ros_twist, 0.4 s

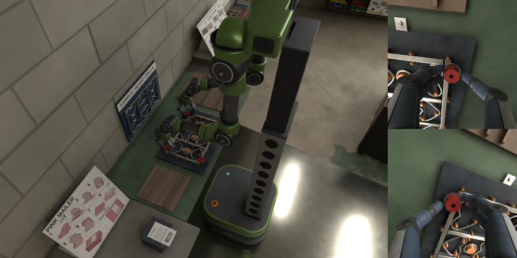R 447 -109 847, -5 -3 -100, -91 -41 6, 35, tips 0 -27 145, 12 25 146, -12 26 147. L 447 183 846, -6 -1 -100, 100 1 -6, 35, tips 0 26 146, 12 -25 146, -12 -26 147. Base. Camera -174 1029 2211, 29 -58 -76, -91 -42 -4

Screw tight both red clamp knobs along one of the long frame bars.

right_twist: {linear: {x: -0.004, y: 0.000, z: 0.000}, angular: {x: -0.01, y: 0.01, z: 1.52}}
right_gripper: {position: 0.035}
right_thumb: {thumb_x: 0.000, thumb_y: 0.000, thumb_z: 0.000}
right_index: {index_x: 0.000, index_y: 0.000, index_z: 0.000}
right_middle: {middle_x: 0.000, middle_y: 0.000, middle_z: 0.000}
left_twist: {linear: {x: -0.002, y: 0.002, z: -0.001}, angular: {x: 0.01, y: 0.01, z: 1.52}}
left_gripper: {position: 0.035}
left_thumb: {thumb_x: 0.000, thumb_y: 0.000, thumb_z: 0.000}
left_index: {index_x: 0.000, index_y: 0.000, index_z: 0.000}
left_middle: {middle_x: 0.000, middle_y: 0.000, middle_z: 0.000}
cmd_vel: {linear: {x: 0.000, y: 0.000}, angular: {z: 0.000}}
